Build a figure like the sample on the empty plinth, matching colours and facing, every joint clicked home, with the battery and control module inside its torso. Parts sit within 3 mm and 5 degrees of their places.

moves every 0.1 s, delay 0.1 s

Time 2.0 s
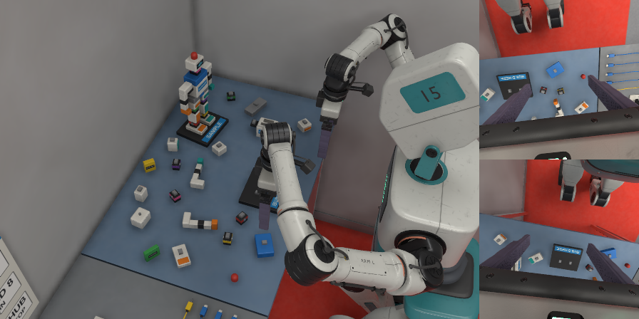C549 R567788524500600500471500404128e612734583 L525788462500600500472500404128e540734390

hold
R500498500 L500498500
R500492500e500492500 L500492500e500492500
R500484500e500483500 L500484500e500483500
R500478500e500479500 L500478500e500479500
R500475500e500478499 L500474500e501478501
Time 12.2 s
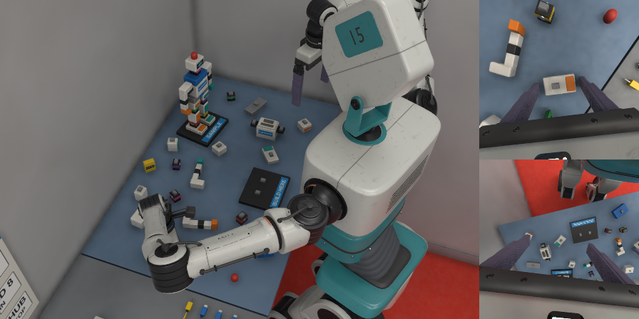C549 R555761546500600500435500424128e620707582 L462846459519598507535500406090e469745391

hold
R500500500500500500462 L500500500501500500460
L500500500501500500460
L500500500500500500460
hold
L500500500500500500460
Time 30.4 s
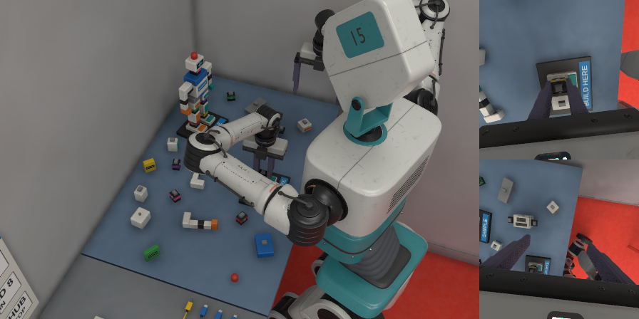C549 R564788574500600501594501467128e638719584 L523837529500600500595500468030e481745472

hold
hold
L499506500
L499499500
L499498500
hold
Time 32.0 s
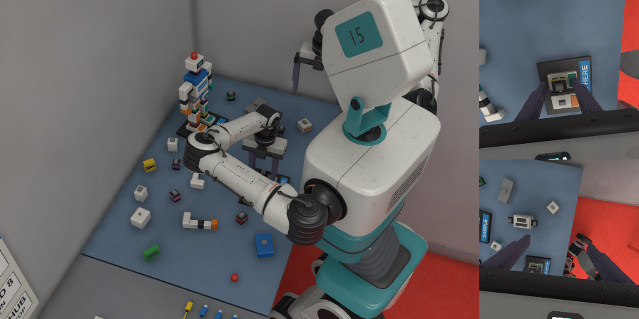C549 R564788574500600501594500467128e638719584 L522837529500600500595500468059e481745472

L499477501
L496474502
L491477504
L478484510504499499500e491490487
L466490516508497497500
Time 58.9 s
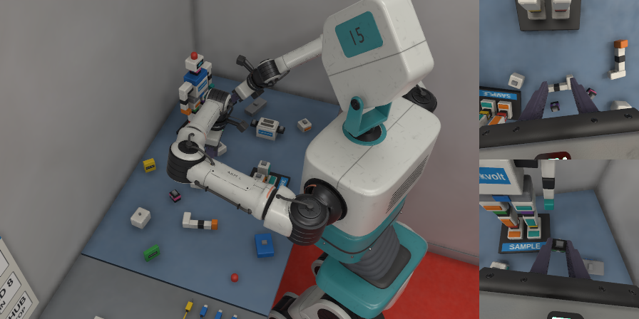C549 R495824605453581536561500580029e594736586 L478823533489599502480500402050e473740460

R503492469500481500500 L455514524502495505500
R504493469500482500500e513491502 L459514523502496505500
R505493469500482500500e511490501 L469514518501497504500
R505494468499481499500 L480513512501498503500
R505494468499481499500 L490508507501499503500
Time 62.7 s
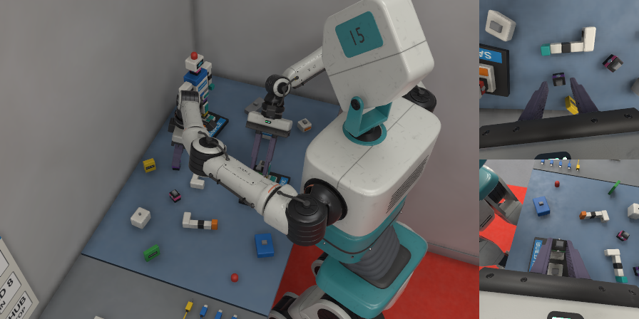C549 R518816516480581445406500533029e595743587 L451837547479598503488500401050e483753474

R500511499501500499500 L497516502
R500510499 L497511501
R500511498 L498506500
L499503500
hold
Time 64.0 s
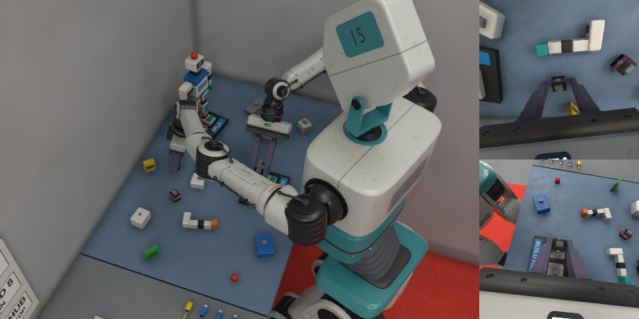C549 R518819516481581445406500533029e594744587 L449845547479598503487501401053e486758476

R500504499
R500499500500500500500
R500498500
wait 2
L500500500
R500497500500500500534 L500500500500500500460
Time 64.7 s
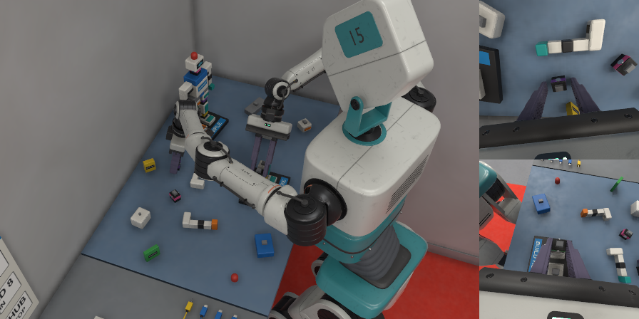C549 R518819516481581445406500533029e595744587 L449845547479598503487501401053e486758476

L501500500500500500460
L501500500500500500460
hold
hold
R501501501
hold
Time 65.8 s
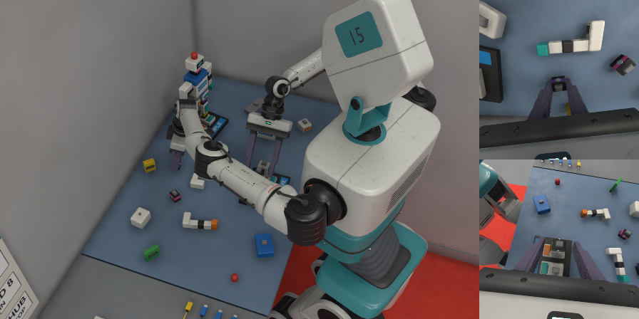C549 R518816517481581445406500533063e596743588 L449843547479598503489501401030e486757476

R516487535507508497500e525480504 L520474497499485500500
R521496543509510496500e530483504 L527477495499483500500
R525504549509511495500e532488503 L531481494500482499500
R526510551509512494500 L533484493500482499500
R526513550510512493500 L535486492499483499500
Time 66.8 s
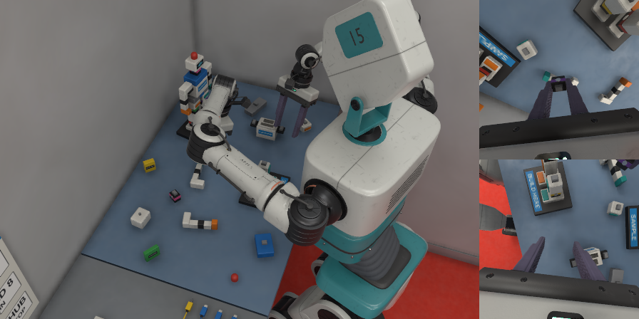C549 R543819565482596480426500567063e626734590 L481823541481598490548501412030e484739475

R529518547508511491500e510502499 L536492490499483499500
R527518545508512491500e507505500 L537491490499483500500
R526518539507511492500e502505500 L537491490500482500500
R520517529505509493500e501505500 L537493489500482499500
R513514519504507495500e498509501 L535493488499483499500
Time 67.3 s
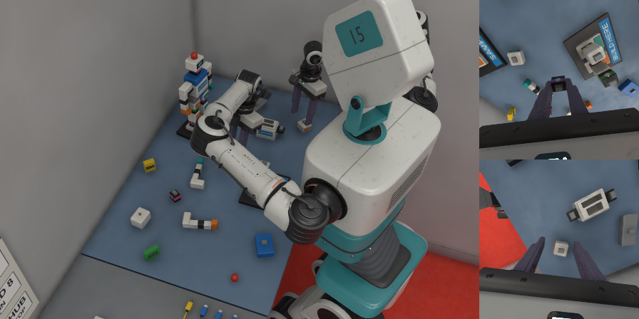C549 R558829590495600496442500581063e632736590 L501818536485598485575501434030e486735477

R506509509503503497500e499506501 L535493488499483499500
R502503503e498503501 L534495489500483500500
L527500491500485500500
R500500500500500500500 L520504493500488499500
L510504496500493499500
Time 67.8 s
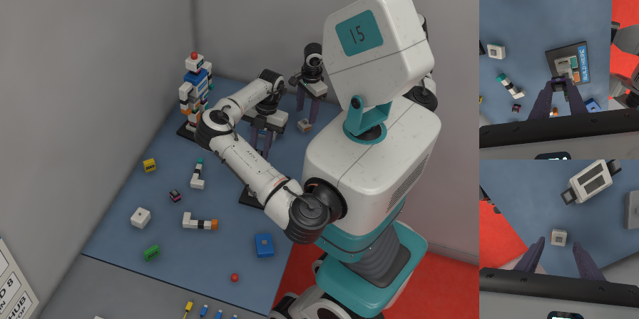C549 R562833595500600500447500585063e631738590 L519815530491598481592501460030e489733479

L503501499
hold
hold
hold
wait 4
R500510499 L501503499500499501500
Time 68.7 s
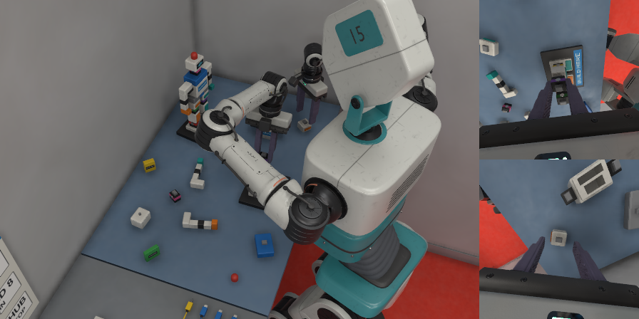C549 R562833595500600500447500585063e631738590 L522816529493598481594500466030e489733479

R500520498 L501507499
R501524498 L501511499
R500522500 L500512500
R500518500 L500511499
R500513500 L500513499
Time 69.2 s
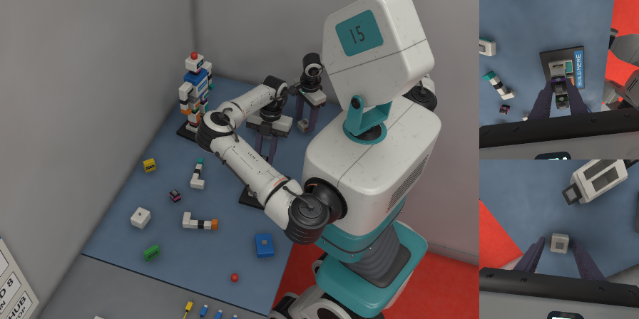C549 R562843595500600500447500585063e629742591 L522819528492598481594501467030e489735480

R500507500 L499513499
R500503501 L499513499
hold
hold
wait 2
R499500501
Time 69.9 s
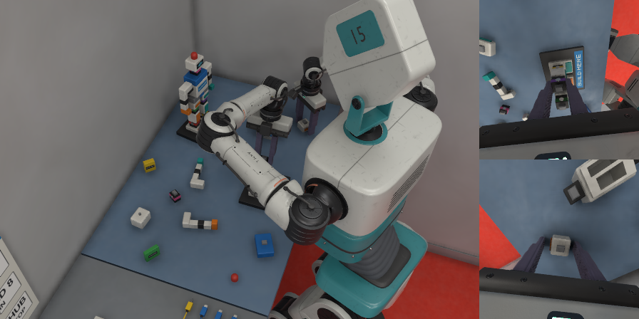C549 R562846595500600500447500585063e628743591 L523820528492598481594501467030e489735480

R498500501
hold
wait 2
L500505499
L500499500
R500500501 L500498500
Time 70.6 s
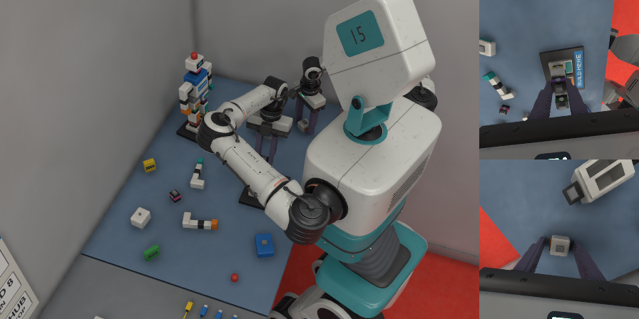C549 R562846595500600500447500585063e628743591 L523820528492598481594501467030e489735480

hold
hold
hold
R500501500500500500460 L500498501500500500533
R500501500500500500460
R500500499500500500460
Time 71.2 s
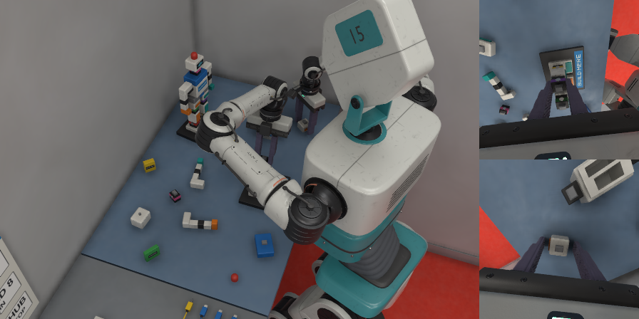C549 R561846595500600500447500585063e628743591 L522820528493598481594500467030e489735480

hold
hold
R500501501500500500460
R500500501500500500490
R500500500500500500490
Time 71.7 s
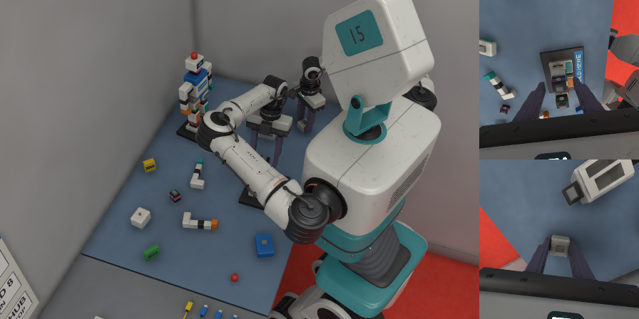C549 R561846595500600500447500585040e628743591 L522819529493598481594501467063e489735480

R500500500500500500490 L501498500
L501487502
R500498500 L501476505500499500500
R499488498500499500500 L497471508500493500500
R498476495500497500500 L490473511500487500500
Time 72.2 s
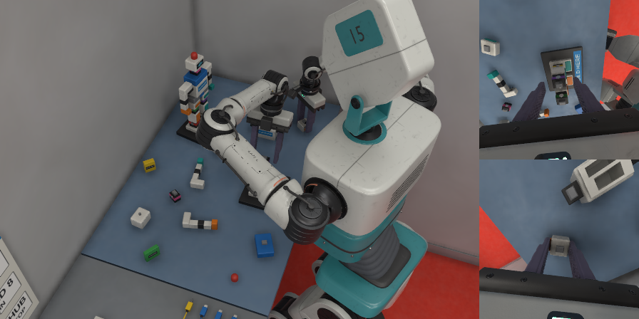C549 R561845595500600500447500585040e628743591 L523813530493598481595501467063e490732480

R492468486500494500500e500487499 L478479513500484500500
R486464475500491500500e494482499 L469487514500482500500
R483464468500490499500 L462494512501481500500
R480467463499490499500 L460498510501482500500
R478471460499489499500 L459503508501482500500
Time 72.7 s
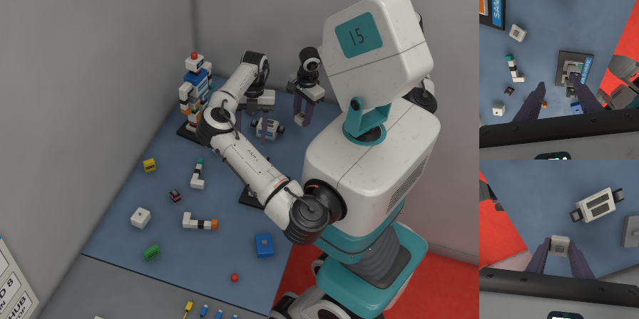C549 R556828585500600501437499578040e627735590 L510803536499598480600500498063e489730478

R478474459499489500500 L459506506501482500500
R477476458499490500500 L459507504501482501500
R476478457500490500500e465484495 L460506503501482501500
R475481456500490500500e461484492 L467505503502484501500
R475483455499490500500e461487490 L476503502502488501500
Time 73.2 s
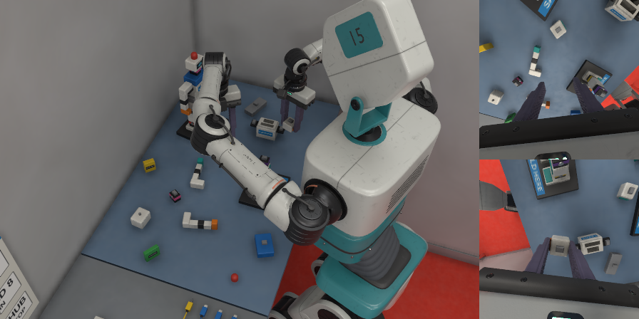C549 R544814562500600500423500563040e611728589 L487806539506598482595500533063e486734476

R475487454499490500500e460491488 L487501502501494501500
R474489454499490501500e458491484 L496500501500498501500
R474493454499489501500
R473496454499489501500
R475501456500490500500
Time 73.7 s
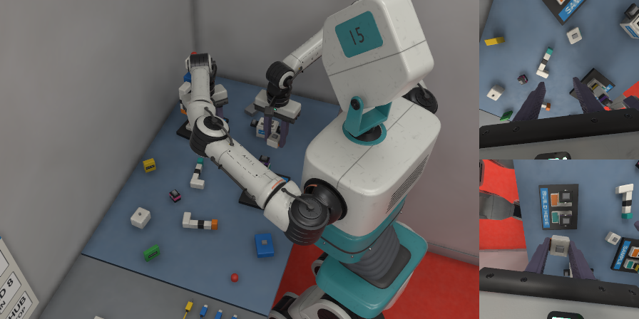C549 R530807536500600500411500546040e588722580 L481807540508598484590500544063e485735476

R477505460500491500500
R482508469499494501500
R489510480499497501500
R495507491
hold
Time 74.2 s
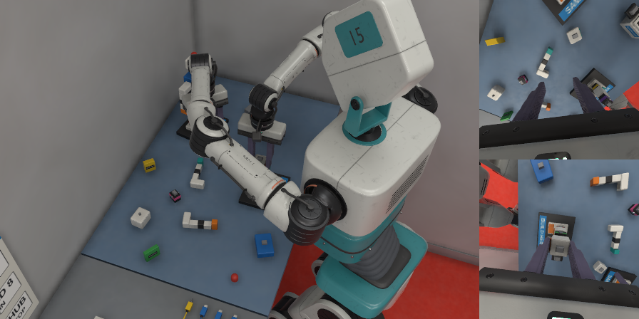C549 R519809517501600500406501534040e570724569 L481807540507598484590500543063e485735476

R500500500
hold
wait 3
R501500500
hold
hold
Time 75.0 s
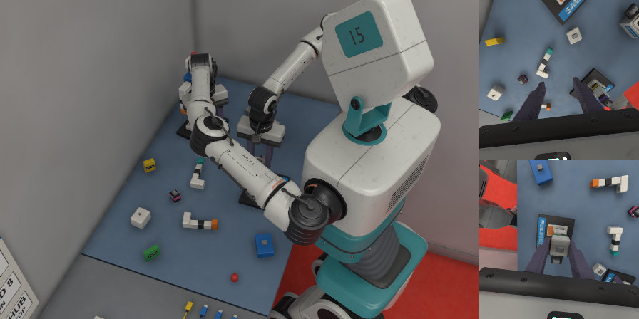C549 R519810516500600500406500534040e569724569 L481807540507598484590500543063e485735476

hold
R500504500
R500508500500499500500
R500510500
R500511500e498503499
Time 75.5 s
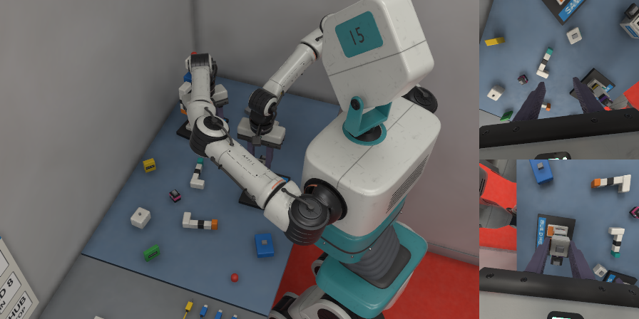C549 R519812517500600500406500533040e569725569 L481807540507598484590500543063e485735476

R500511500e498503499
R500512500e498503499
R500513500e498505500
hold
hold
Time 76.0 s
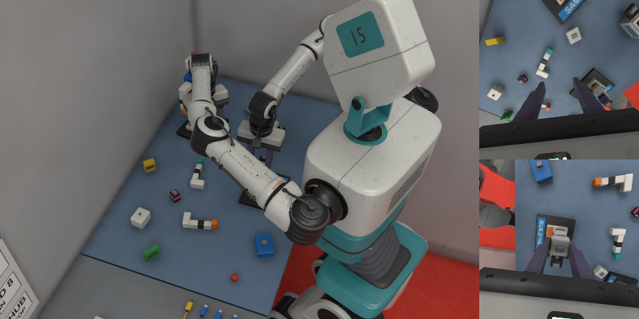C549 R519814517500600500406500533040e568725569 L481806540507599484590500543063e485735476

hold
R500505500
R500499500500500500500
R500498500
hold
L500499500
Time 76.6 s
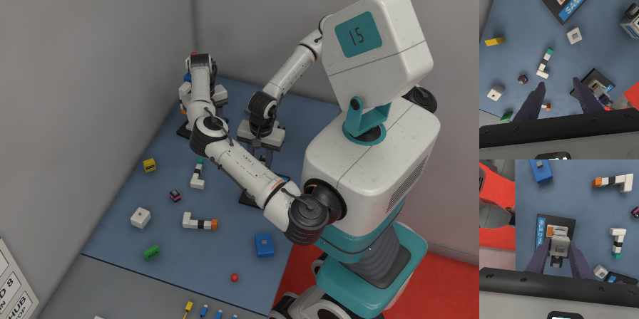C549 R519814517500600500406500533040e568725569 L480807540507598484590500543063e485735476

hold
R500498500500500500540
R500498500500500500540
R500498500500500500540
R500498500500500500540
R500498500500500500540
R500499500500500500540
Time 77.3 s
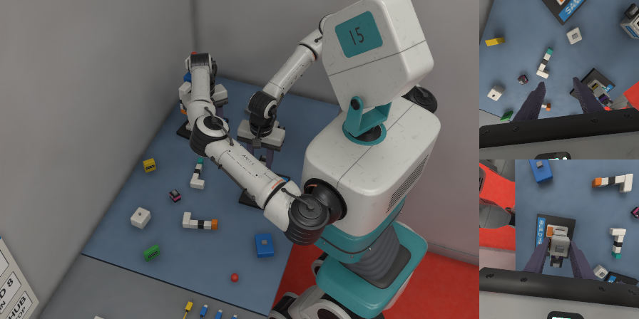C549 R519814517500600500406500533055e569725569 L480807540507598484590500543063e485735476

R500500500500500500536
hold
hold
hold
hold
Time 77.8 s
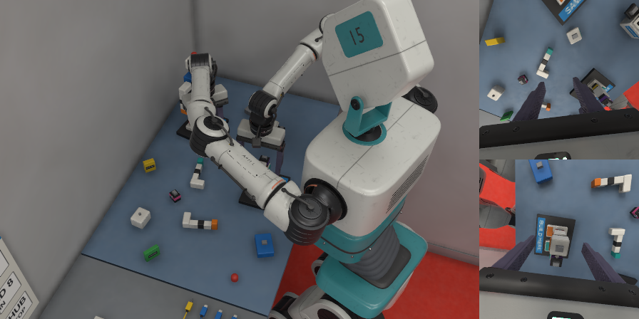C549 R519813517500600500406500533112e569725569 L480807540507598484590500543063e485735476

hold
R500499500
R500489500
R500477500
R502474502
R504478507
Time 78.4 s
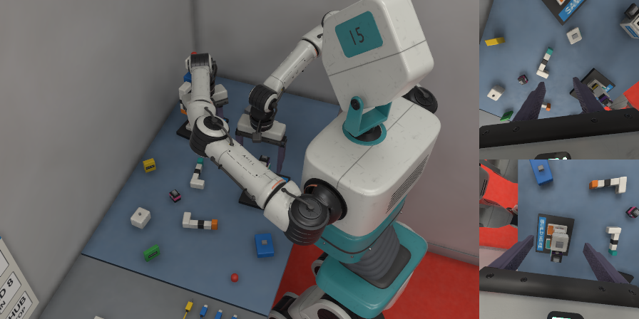C549 R519807517500600500406500533112e570723569 L480807540507598484590500543063e485735476

R508484520
R512489534
R514494543
R514498549 L501501502
R512500551e533504518 L502507508503497501500
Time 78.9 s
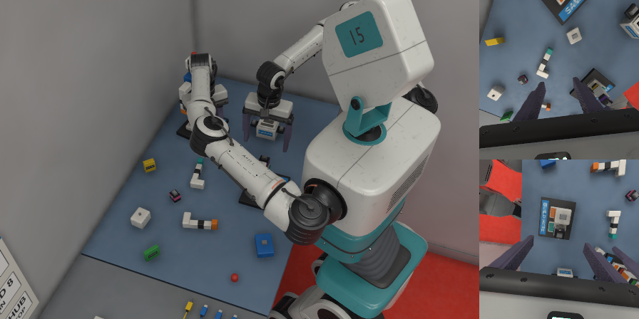C549 R524800533499600500406499533112e582720577 L481807540507599484590500543063e485735476

R509502552e530504514 L503516516506494503500
R506502552 L504524522508492504500
R505502553 L506529527510491505500
R503503553 L507530529511491507500
R500503552 L508529529510491507500
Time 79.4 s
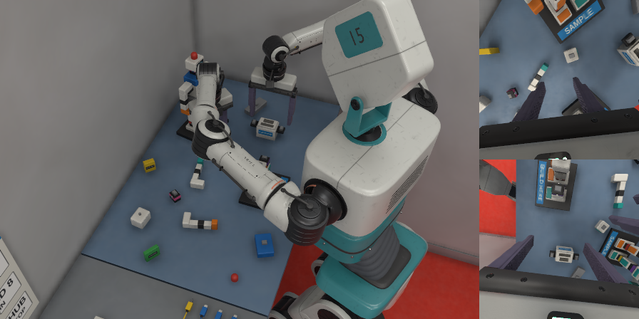C549 R528801562500600499406500533112e598724585 L483818551501600498584500555063e486739478

R499502549 L509527527510490507500
R499501545 L509524524509491507500
R499499536 L507520518508493506500
R500498526 L504515512506494505500
R500499513 L501507506
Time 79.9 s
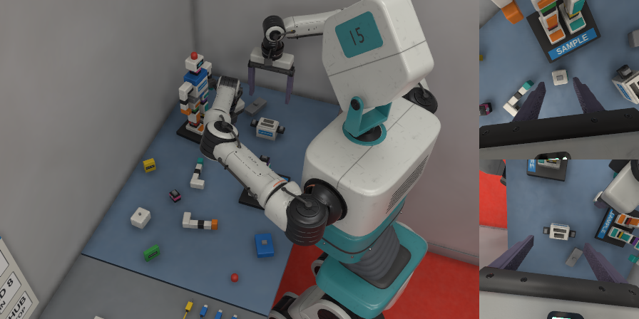C549 R528801586500600499406500533112e603728587 L487832564488598513574500568063e491745482

L500502502501499501500
L500500500501500500500
hold
hold
L498510500500499500500
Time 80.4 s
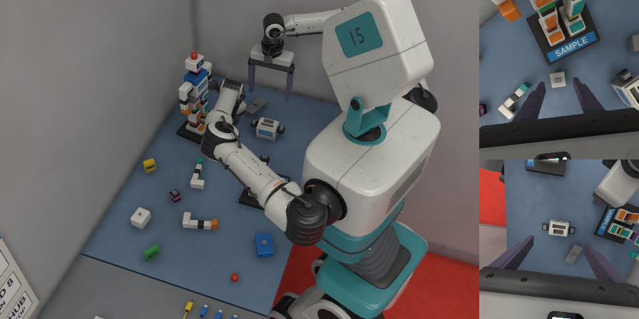C549 R528801588500600500406500533112e603728588 L487833565486598515572500569063e491746482

L497520500499498501500
L498523501
L498521503
L497517502
L498512502
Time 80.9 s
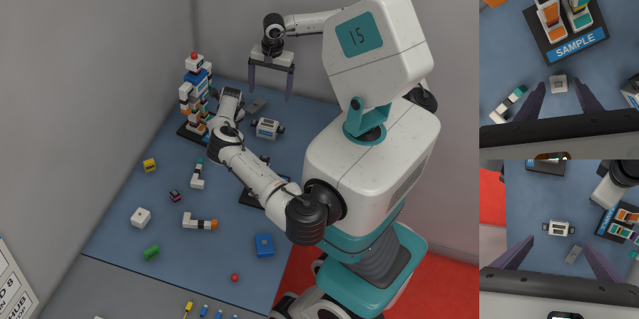C549 R528801588500600500406500533112e603728588 L486843565485598514571501570063e494752484

L498506501501500500500
hold
hold
hold
L500500501500500500460
L500500500500500500460
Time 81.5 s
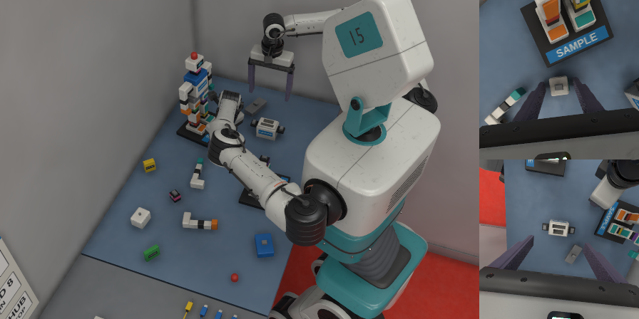C549 R528801588500600500406500533112e603728587 L485845566485598515571500570063e495755485

L501500500500500500460
hold
L500500500500500500460
L500500500500500500490
R500501501500499500500 L500498500500501500490
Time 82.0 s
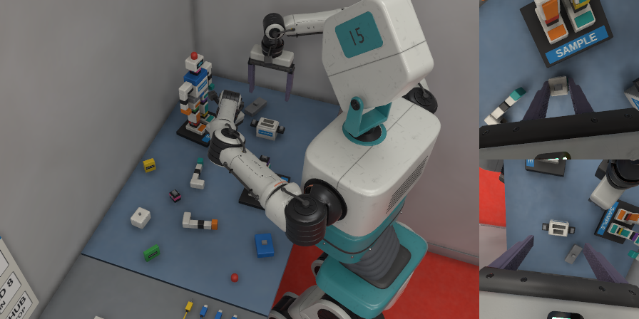C549 R528801588500600500406500533112e603728588 L486845566485598515571500570040e495755485

R498506507501493499500 L501488499500503500490
R496511514503486499500e493502499 L501477497500506500500
R495514516503483499500 L504471491500511500500
R495515516503482500500 L508469485499515499500
R495516516503482500500 L512470481499517499500
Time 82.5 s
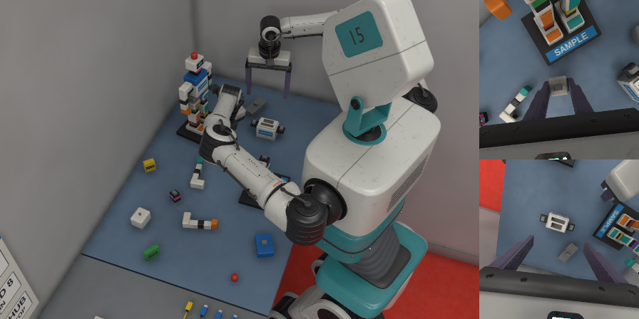C549 R526806594501600504401500512112e600730587 L487835563487598517580500560040e490748481

R496517517503483500500 L514471479499518499500
R495517517504483501500 L516473477500518500500
R495517517504483501500 L518474476500518500500
R496517516503483501500 L520476476499518499500
R496517517503482501500 L522478476498518499500e491484483
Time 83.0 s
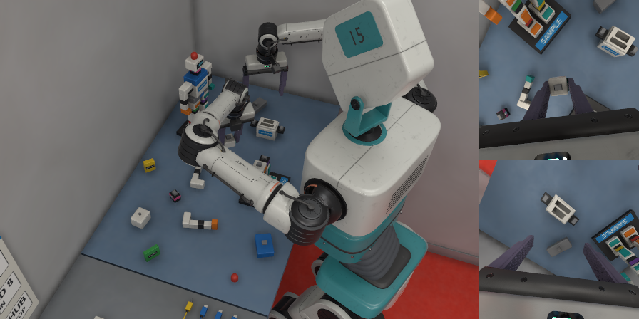C549 R523816603498600509402500479112e598735588 L496819551493598521595501530040e479735469

R495517517503482501500 L524480476499518499500e493483484
R496516516503483501500 L526482476500518499500
R496516515503483502500 L528485477499518500500
R496516516503483502500 L529488478499518500500
R497517516503483502500 L531492479499518499500
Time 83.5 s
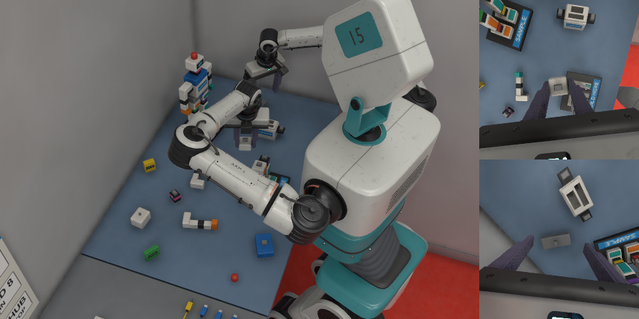C549 R521825612492599513415500447112e598741588 L510809538500598521600501496040e475727460

R497517514503482502500 L530497481499517499500
R497516511503483502500 L524503486500515500500
R497514509502485502500 L518507491500512500500
R498508505501491502500 L510506496500507499500
R500503502
